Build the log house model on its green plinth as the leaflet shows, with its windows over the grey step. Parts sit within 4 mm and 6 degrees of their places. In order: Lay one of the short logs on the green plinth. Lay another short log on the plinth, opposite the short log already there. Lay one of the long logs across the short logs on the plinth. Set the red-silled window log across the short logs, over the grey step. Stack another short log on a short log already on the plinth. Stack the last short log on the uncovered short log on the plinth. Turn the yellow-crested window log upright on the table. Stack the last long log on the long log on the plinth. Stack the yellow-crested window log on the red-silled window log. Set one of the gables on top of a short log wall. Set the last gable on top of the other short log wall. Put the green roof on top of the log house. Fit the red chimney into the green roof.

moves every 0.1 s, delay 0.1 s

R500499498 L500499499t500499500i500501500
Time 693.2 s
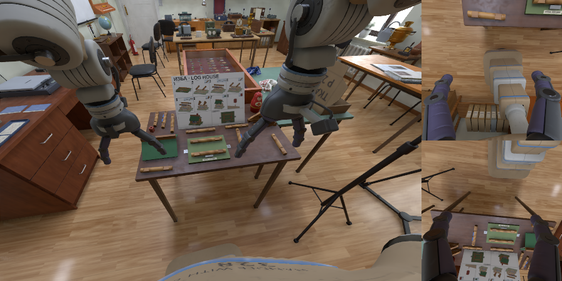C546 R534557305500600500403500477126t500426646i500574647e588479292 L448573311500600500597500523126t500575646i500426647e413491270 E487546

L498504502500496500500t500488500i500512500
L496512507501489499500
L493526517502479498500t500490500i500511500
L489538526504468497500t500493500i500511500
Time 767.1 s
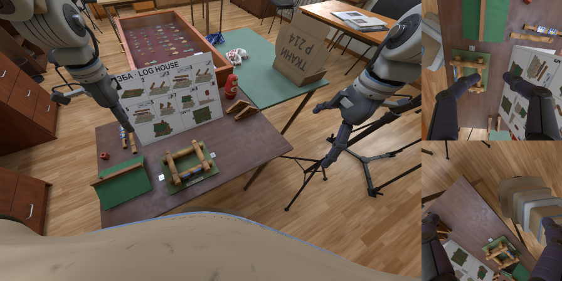C557 R574574308500600500476500403126t500410636i500588638e612486271 L440575318500600500442500581036t500526646i500474646e396489289 E505557

Lt500545499i500455499
Lt500561486i500436486
Lt500553478i500443479
Lt500531482
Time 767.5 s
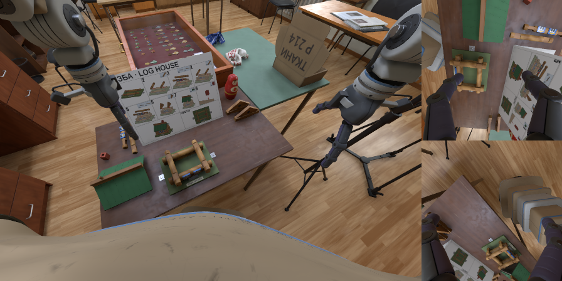C557 R574574308500600500476500403126t500410636i500588638e612486271 L440575318500600500442500581121t500570645i500433647e396489289 E505557

Lt500513490
Li500495496
Lt500506494
Lt500502498
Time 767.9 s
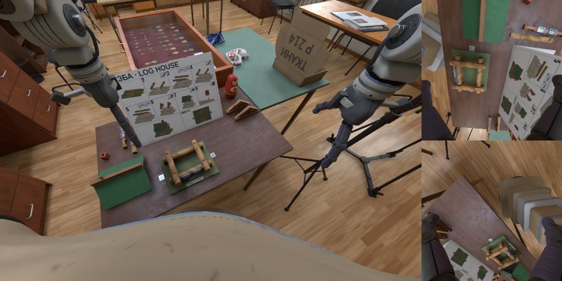C557 R574574308500600500476500403126t500410636i500588638e612486271 L440575318500600500442500581126t500600628i500399629e396489289 E505557

L498500500t500491508i500511507
L492505503500501500500t500488510i500513508
L484511509t500488509i500512508
L474518515500502499500t500486510i500510507
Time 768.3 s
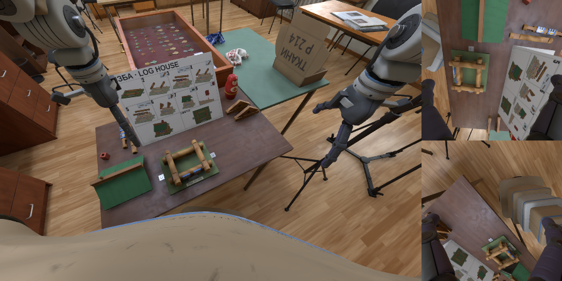C557 R574574308500600500476500403126t500410636i500588638e612486271 L439576319500600499442501581126t500594633i500406634e395490290 E505557

L466524519500503499500t500493505
L462527521501503499500t500496503i500507504
L461528522501503500500i500504502
L460528522502504500500t500495502i500509504
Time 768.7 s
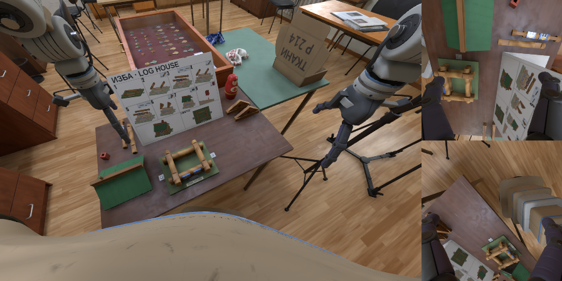C557 R574574308500600500476500403126t500410636i500588638e612486271 L426586327502600499445502583126t500583641i500416641e389498290 E505557

L461528522502504500500t500499500i500502501e491524504
L461527521501504501500t500495502i500509504e494527507
L461527521501504501500t500501500i500499500e497527508
L462529521502504501500t500496502i500507503e500527509
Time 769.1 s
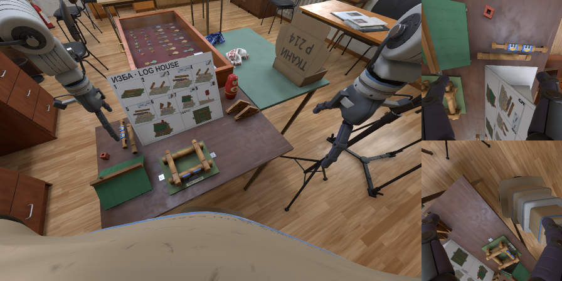C557 R574574308500600500476500403126t500410636i500588638e612486271 L408598337502600499450502587126t500580642i500422644e385508291 E505557

L464531520502504502500t500501500i500496499e505529512
L468533517501504502500e507532513
L475533513501504501500i500495498e510531512
L486526507501503501500
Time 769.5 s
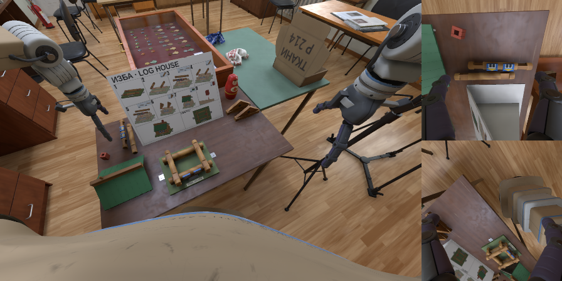C557 R574574308500600500476500403126t500410636i500588638e612486271 L392613345501600499455501589126t500579643i500422644e386521296 E505557

L495517503
hold
L501500499
hold
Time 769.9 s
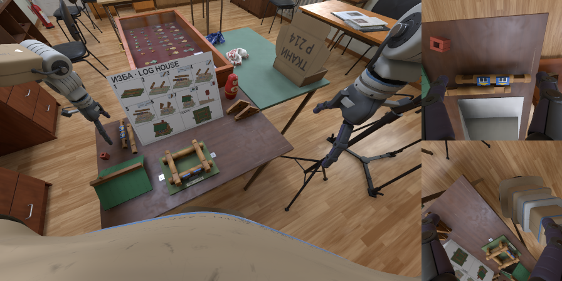C557 R574574307500600500476500403126t500410636i500588638e612486271 L388621347500600500458500591126t500580643i500420643e388526298 E505557

hold
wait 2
L502498498
hold
hold
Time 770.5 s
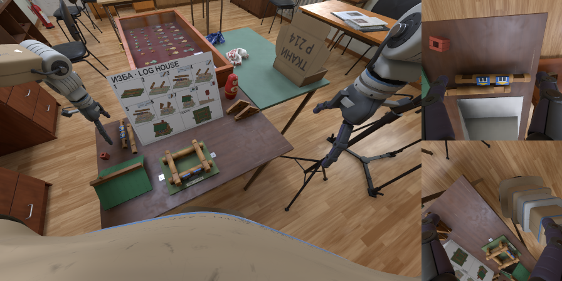C557 R574574308500600500476500403126t500410636i500588638e612486271 L388621347500600500458500591126t500580643i500420643e388526298 E505557

L508503502500501500500
L514509506
L517512507500501500500
L515511506500501500500
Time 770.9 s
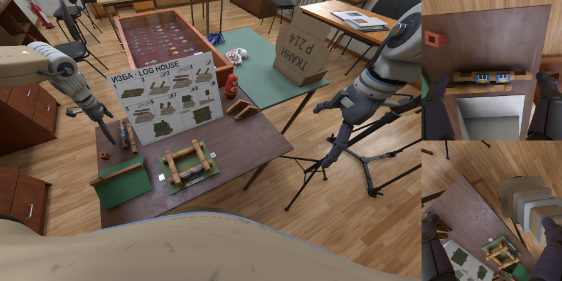C557 R574574308500600500476500403126t500410636i500588638e612486271 L391623349500600500458500591126t500580643i500420643e390528300 E505557

L509511503
L504511500
L501508498
L500505498
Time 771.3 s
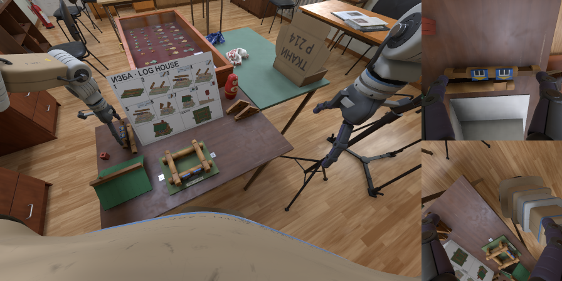C557 R574574307500600500476500403126t500410636i500588638e612486271 L395629351500600499459501591126t500580643i500420643e394532302 E505557

L498502498
L497500497
L495500496i500501500
L494500496
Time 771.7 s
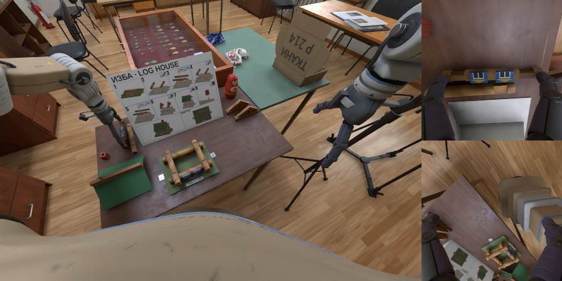C557 R574574308500600500476500403126t500410636i500588638e612486271 L394630351500600500459500591126t500580643i500419643e394533302 E505557

L494501496
L495501496
L495501495i500502501
L496501496
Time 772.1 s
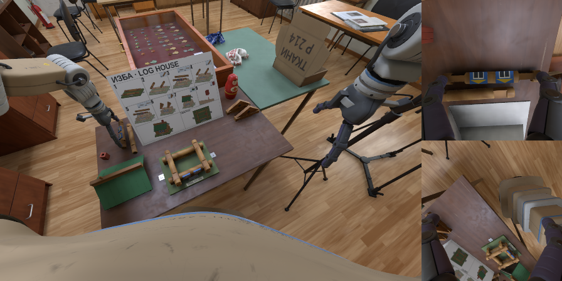C557 R574574308500600500476500403126t500410636i500588638e612486271 L392631350500600500459500591126t500581642i500419642e393533302 E505557

L497499497
L498496497i500502501
L499489497
L499483498
